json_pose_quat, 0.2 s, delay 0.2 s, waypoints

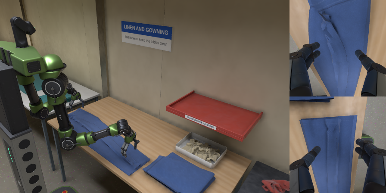R 413 -455 122, -5 0 -100, -100 -2 5, 89, tips 0 -53 146, 12 52 147, -12 52 147. L 505 344 132, -1 -1 -100, 97 -24 -1, 89, tips 0 54 146, 12 -52 147, -12 -52 146. Base. Camera -414 -1325 1107, 67 60 -43, 67 -74 1
{"right": {"position": [0.413, -0.455, 0.122], "rotation": [0.017, 0.716, -0.698, -0.018], "gripper": 0.089, "thumb": [0.000, -0.053, 0.146], "index": [0.012, 0.052, 0.147], "middle": [-0.012, 0.052, 0.147]}, "left": {"position": [0.505, 0.344, 0.132], "rotation": [0.001, 0.788, 0.615, -0.007], "gripper": 0.089, "thumb": [0.000, 0.054, 0.146], "index": [0.012, -0.052, 0.147], "middle": [-0.012, -0.052, 0.146]}, "base": [0.000, 0.000, 0.000]}

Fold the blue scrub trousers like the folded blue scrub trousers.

{"right": {"position": [0.428, -0.420, 0.105], "rotation": [0.063, 0.723, -0.685, -0.070], "thumb": [0.000, -0.054, 0.146], "index": [0.012, 0.053, 0.147], "middle": [-0.012, 0.053, 0.147]}, "left": {"position": [0.515, 0.264, 0.110], "rotation": [-0.043, 0.809, 0.582, -0.072], "index": [0.012, -0.053, 0.147], "middle": [-0.012, -0.053, 0.146]}, "base": [0.001, 0.000, 0.000]}
